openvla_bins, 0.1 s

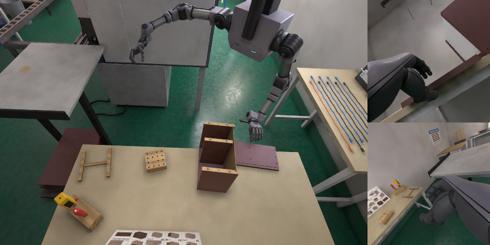R -327 -448 1335, 25 96 -10, -95 22 -22, 42, tips 15 18 125, 23 76 126, 5 76 125, -13 76 122, -34 76 109. L 479 118 1285, -13 97 -19, 3 19 98, 42, tips 15 -18 125, 23 -75 125, 5 -76 125, -13 -76 121, -34 -76 110. Base. Camera 1855, 3 -61 -79

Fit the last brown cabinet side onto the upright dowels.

128 128 128 128 128 128 113 128 128 128 128 128 128 128 128 128 128 128 128 128 128 128 127 134 125 128 128 128 113 128 128 128 128 128 128 128 128 128 128 128 128 128 128 128 128 128 128
